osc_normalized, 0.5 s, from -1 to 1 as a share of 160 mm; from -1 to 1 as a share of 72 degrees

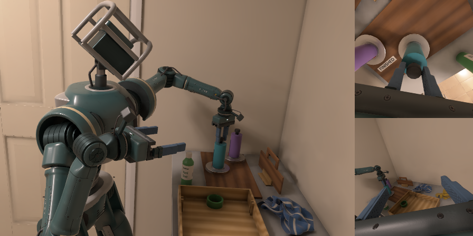R 336 -203 1269, 56 83 -7, 83 -56 -1, 110. L 353 575 979, 0 0 -100, -53 -85 0, 35. Base. Camera 602 -992 1619, -28 90 -33, 95 32 7

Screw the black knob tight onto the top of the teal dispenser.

[0.000, 0.000, 0.000, 0.000, 0.000, 0.000, -1.00, -0.002, -0.001, 0.002, 0.003, -0.004, 0.830, 0.37, 0.000, 0.000, 0.000]
